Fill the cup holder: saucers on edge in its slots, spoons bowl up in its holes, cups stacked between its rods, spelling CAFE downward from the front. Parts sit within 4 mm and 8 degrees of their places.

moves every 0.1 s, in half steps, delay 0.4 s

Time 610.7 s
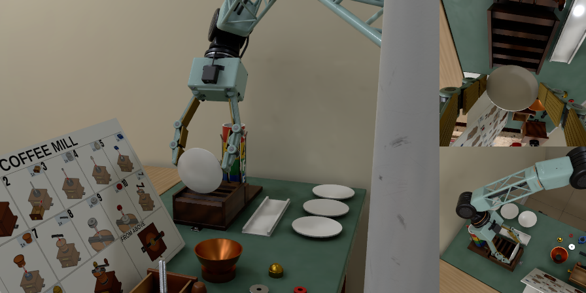C514 R490574518480584449593500463106e536469451

R500530504498500500500
R503544510
R506544516500500500500
R505536512514500495500
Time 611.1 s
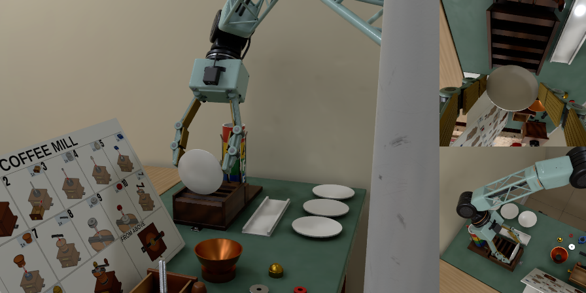C514 R491574518480584450593500463106e536469451

R500526504529502489500
R498514496541500484500
R500510496543500484500
R498508496542498482500
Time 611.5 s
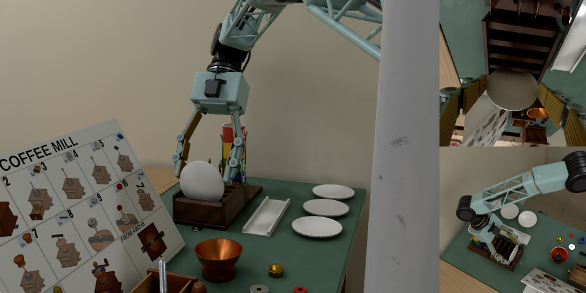C514 R492583521480584450593500463106e536475453

R497506494539498484514
R498500496525498487500
hold
R500500502502500498500
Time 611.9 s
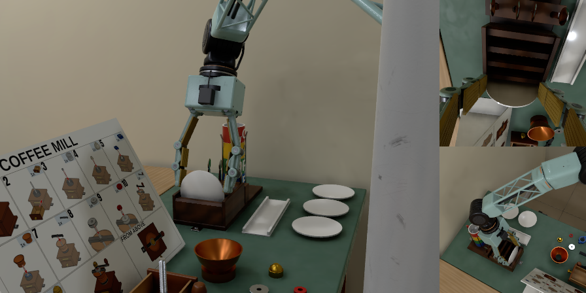C514 R491587520488596473593501462106e532453442

hold
hold
hold
hold
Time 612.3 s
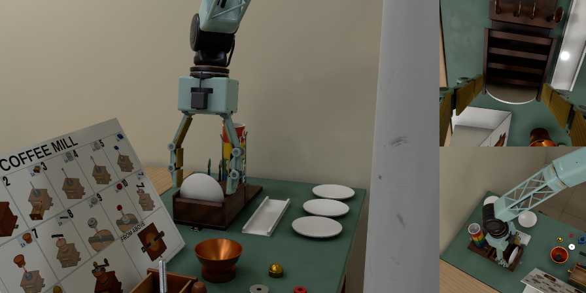C514 R491587519493598483593500463120e529445437

R500464500514496503500
R502428500529490505506
R508404495539488506500
R516420494541488506500
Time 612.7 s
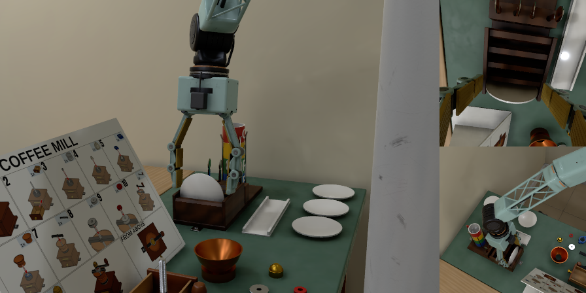C514 R491587519493598484593500463120e529444436

R540450482539486504500
R569470469538486502500
R586492461538488500500
R592500458538490496500
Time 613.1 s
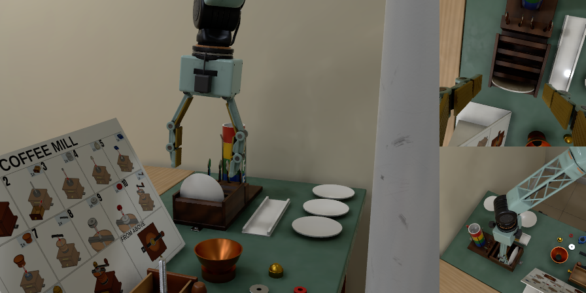C514 R492573519490599506595512472126e533423421

R592504460536490494500
R587510463533488493500
R589520467533490493500
R591528468533490491500
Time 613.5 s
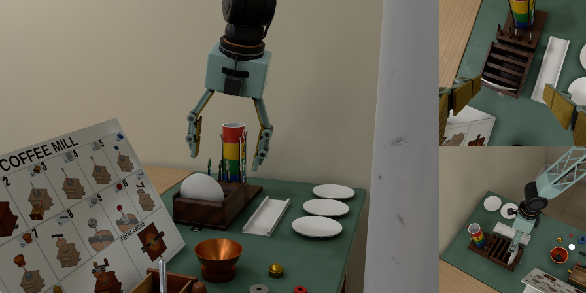C514 R508569512487594533597519485126e543405406

R602540475533490489500
R607552481533494487500
R595562484533494485500
R597570490532494483500
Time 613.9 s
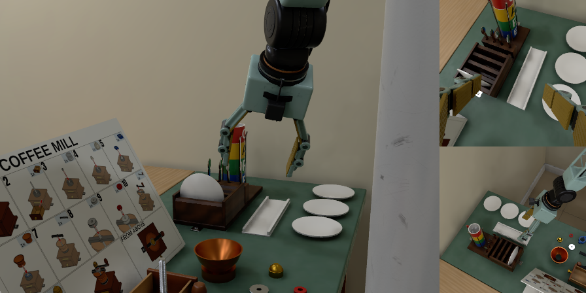C514 R525572504487583554599517498126e550400401

R584568493529496485500
R556566494521498488500
R530554497513500491500
R514538503
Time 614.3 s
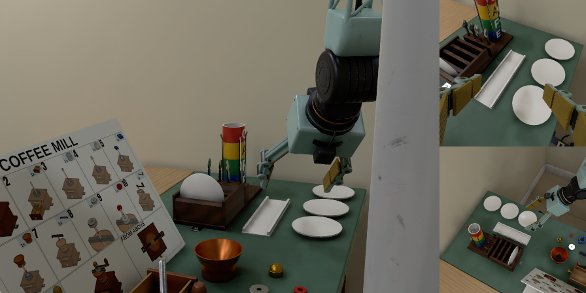C514 R546584500489569571599507508126e559410415

R506524501504502498500
hold
hold
hold
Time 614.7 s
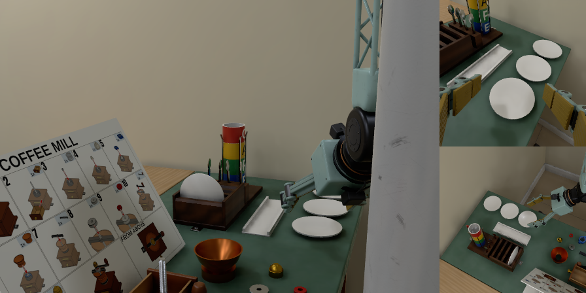C514 R554594499492562578599501510126e562424428

R500524502
R500544502
R500548502
R500532500
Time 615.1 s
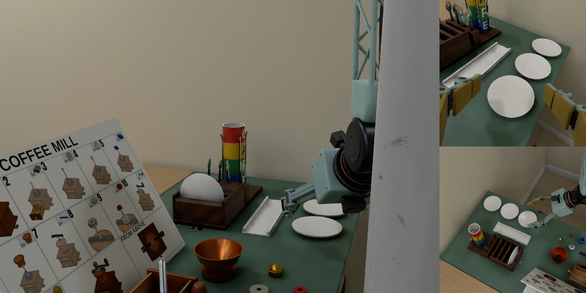C514 R554596499492561579600500510126e561426430

R500516498
hold
R500500500
R500500500500500498474
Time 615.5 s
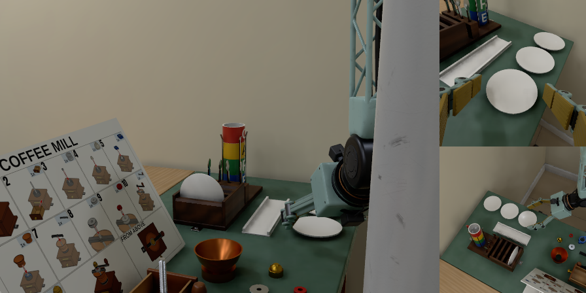C514 R554603499492561579600500510126e561434436

hold
hold
hold
hold
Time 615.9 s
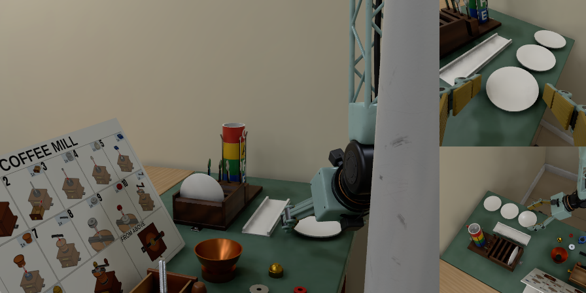C514 R554604499493561579600500510126e560434436

hold
R500502500498500502492
hold
R500502500500500500500
hold
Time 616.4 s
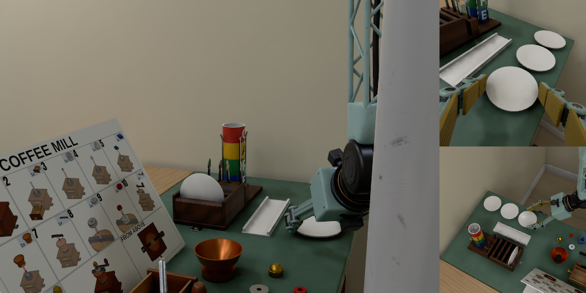C514 R554604499493561579600499509106e560434436

hold
hold
hold
R494476503494502503500
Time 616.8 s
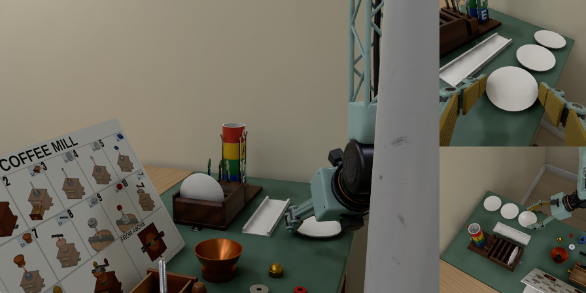C514 R554604499493561579600499509106e560435436

R489452507486504505500
R477436510477508508500
R465438516471510509500
R457444516465512510500
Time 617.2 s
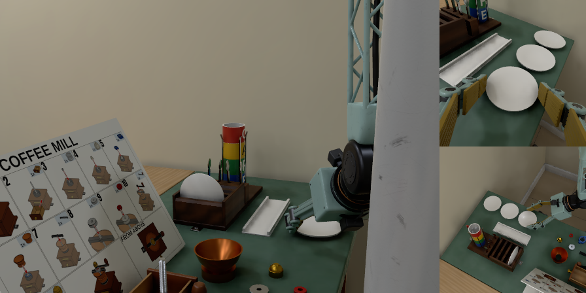C514 R554603500493562578600500509106e560433435

R457448516463514510500
R458452518465512512500
R456456519465512512500
R460458518465514512500
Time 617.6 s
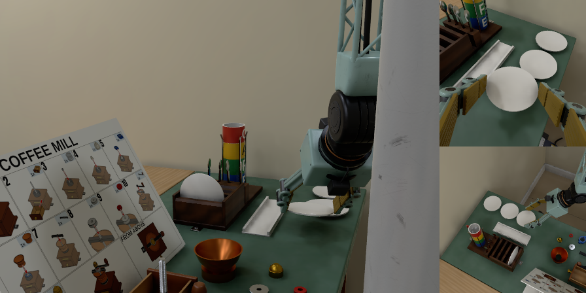C514 R548591502494575566600507501106e557414418

R460462518465514512500
R458464518467512511500
R444466522467510511500
R448472522465510510500
